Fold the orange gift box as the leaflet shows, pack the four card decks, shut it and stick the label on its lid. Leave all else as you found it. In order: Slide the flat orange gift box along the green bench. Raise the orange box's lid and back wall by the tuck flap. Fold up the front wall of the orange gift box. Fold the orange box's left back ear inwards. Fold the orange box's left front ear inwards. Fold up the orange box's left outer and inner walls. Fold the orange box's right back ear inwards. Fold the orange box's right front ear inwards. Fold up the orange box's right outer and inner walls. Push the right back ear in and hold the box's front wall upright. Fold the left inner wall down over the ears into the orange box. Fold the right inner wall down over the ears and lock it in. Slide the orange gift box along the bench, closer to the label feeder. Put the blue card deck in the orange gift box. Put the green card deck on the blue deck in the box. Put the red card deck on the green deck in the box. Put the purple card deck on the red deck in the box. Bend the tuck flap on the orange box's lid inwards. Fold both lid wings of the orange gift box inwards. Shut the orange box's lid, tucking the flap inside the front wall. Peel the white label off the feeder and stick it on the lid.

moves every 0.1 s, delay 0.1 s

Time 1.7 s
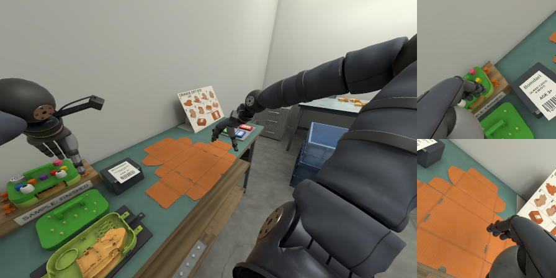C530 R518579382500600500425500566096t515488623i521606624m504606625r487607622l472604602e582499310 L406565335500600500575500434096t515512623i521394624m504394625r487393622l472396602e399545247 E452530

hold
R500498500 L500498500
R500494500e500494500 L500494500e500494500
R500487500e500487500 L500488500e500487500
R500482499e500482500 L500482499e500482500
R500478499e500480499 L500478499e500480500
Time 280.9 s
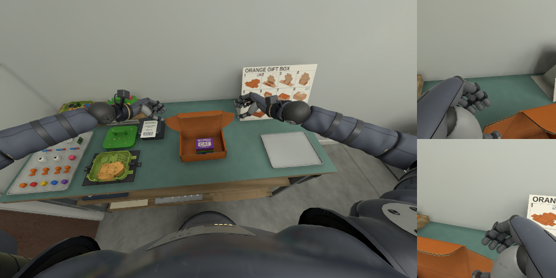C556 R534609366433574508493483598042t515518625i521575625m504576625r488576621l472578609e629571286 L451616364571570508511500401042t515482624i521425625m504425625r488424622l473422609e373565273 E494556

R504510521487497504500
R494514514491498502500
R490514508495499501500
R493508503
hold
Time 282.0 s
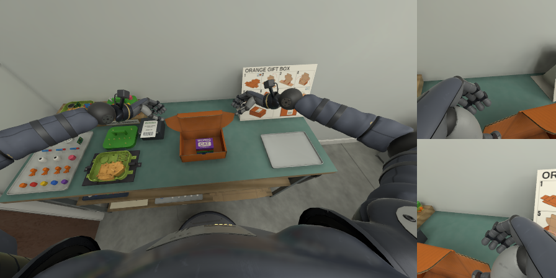C556 R533616374429570492489501599042t515518625i521575625m504576625r488576621l472578609e624573294 L451616364571570508511500401042t515482624i521425625m504425625r488424622l473422609e373565273 E494556

hold
hold
hold
R495504500t500507500i500495500m500495500r500495500l500495500 L504505500t500495500i500504500m500504500r500505500l500505500
R491509500500499500500 L509509501
R489511500t500506500i500495500m500495500r500495500l500495500 L511510502t500495500i500504500m500504500r500506500l500505500
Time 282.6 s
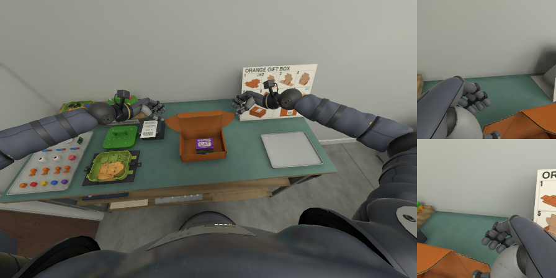C556 R532617374429570492489501599036t515522625i521572625m504573625r488573621l472575609e622574295 L452617364571570508511500401037t515479624i521427625m504427625r488427622l473425609e374566274 E494556

R489511500t500505500i500495500m500495500r500495500l500495500 L510510502t500496500i500504500m500504500r500506500l500505500
R489511499t500504500i500495500m500495500r500495500l500495500 L510510501500499500500t500496500i500504500m500504500r500506500l500505500
R490509499t500505500i500495500m500495500r500495500l500495500 L510510500t500496500i500504500m500504500r500506500l500505500
R494505499t500505500i500495500m500495500r500496500l500495500 L506506500t500496500i500504500m500504500r500506500l500505500
Rt500504500i500495500m500495500r500496500l500495500 Lt500495500i500504500m500504500r500506500l500505500
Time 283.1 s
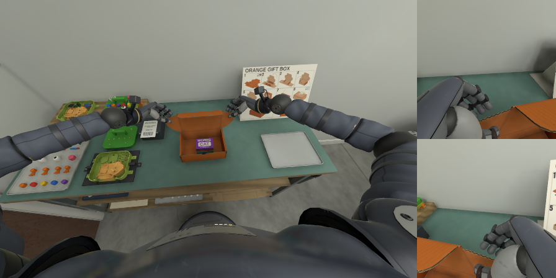C556 R526622374429570491488501599021t515529625i521564625m504565625r488566621l472567609e620577297 L458622365571570508512500401025t515473624i521434625m504433625r488436622l473432609e376571276 E494556

Rt500505500i500495500m500495500r500495500l500495500 Lt500495500i500504500m500504500r500506500l500505500
Rt500505500i500495500m500494500r500495500l500495500 Lt500495500i500504500m500504500r500506500l500505500
Rt500505500i500495500m500494500r500495500l500495500 Lt500495500i500504500m500504500r500506500l500505500
Rt500505500i500495500m500494500r500495500l500494500 Lt500495500i500504500m500505500r500506500l500505500
Rt500505500i500495500m500494500r500495500l500494500 Lt500495500i500504500m500505500l500505500
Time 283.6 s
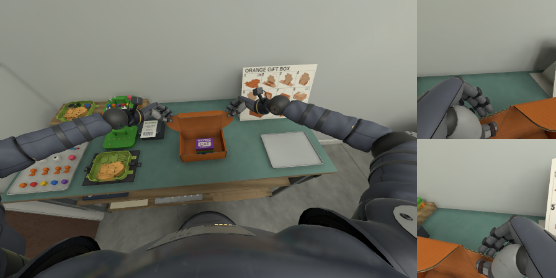C556 R526623373429570491488501599005t515537625i521557626m504556626r488558621l472559609e620577297 L458622365571570508512500401011t515466625i521440625m504439625r488445622l472441609e376571276 E494556

Rt500505500i500494500m500495500r500495500l500494500 Lt500495500i501504500m500505500r500500499l500505500
Rt500504498i500498499m500499499r500493500l500495500 Lt500495500i501505500m500505500l500504500
R500500500500501500500t501510496i500497498m501498498 L501500499500499500500t500500499i500505500m500505500
R500501498500507500500t501515494i499495497m501497498r500498499 L501501497500493500500i500505500m500505500
R500501495500514500500t501516494r500498499 L501501495500486500500t500494498i500501499m500500499l500502500
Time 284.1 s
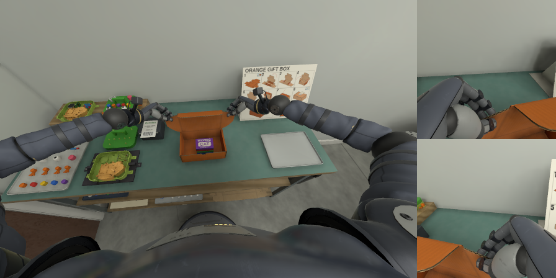C556 R526623373429570493490501600000t515539625i521553625m504553625r487552622l472552609e620578296 L458622365571570510514500401001t515462625i521446626m504446626r487446622l472447609e376573275 E494556

R500500493500518500500i499494497m500496498r501497499l500499500 L502500494500482500500t501487497i500502498m500500499r500501500e502523490
R500500493500519500500r501497499 L502500494500482500500t501482495i499504497m500502498
R499500494500519500500i500494498r501496498 L502500495500482500500i499506498m500504498r501503499
R498500495500519501500 L502500495500481500500t501486495m500505498r501505498
R498500494500519501500 L503501494500481499500
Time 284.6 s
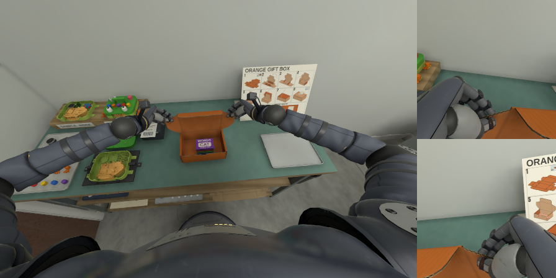C556 R526623371431570517524500597000t515539624i521553625m504553625r487554622l472551609e618589291 L458622363563570532545500411000t515459624i521446625m504445626r487443623l472449609e379585272 E494556

R498500493499518500500 L504501493500482499500
R497500493499518500500e486517503 L505501494500482500500
R496501493500519501500e483518505 L505501495500482500500
R495501493500518501500 L506501494499482500500
R494501493500518500500 L507501494499482500500e523516516
